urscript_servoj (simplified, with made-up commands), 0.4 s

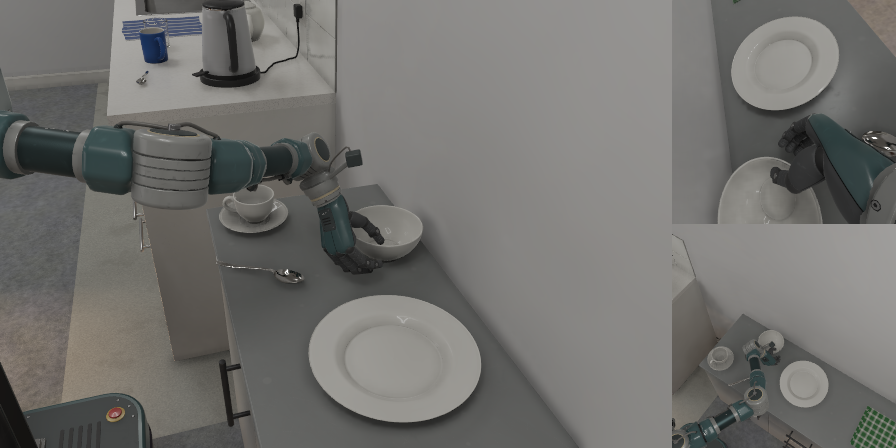R joints 86 28 -108 72 -121 75 18, 713 -192 57, 76 4 -65, -42 -73 -54, 32, tips 15 23 124, 21 71 125, 4 70 125, -12 71 122, -27 73 109. Torso joints 668. Camera 378 -995 680, 25 80 -54, 95 -30 1
servoj([1.5049, 0.4858, -1.8888, 1.2625, -2.1200, 1.3117, 0.3193])
rq_move(170)
set_thumb([0.015, 0.023, 0.124])
set_index([0.021, 0.071, 0.125])
set_middle([0.004, 0.070, 0.125])
set_ring([-0.012, 0.071, 0.122])
set_little([-0.027, 0.073, 0.109])
set_torso([0.668])

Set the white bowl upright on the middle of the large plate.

servoj([1.5057, 0.4869, -1.8887, 1.2638, -2.1194, 1.3123, 0.3182])
rq_move(199)
set_thumb([0.015, 0.028, 0.124])
set_index([0.021, 0.065, 0.125])
set_middle([0.004, 0.063, 0.125])
set_ring([-0.012, 0.063, 0.122])
set_little([-0.027, 0.067, 0.109])
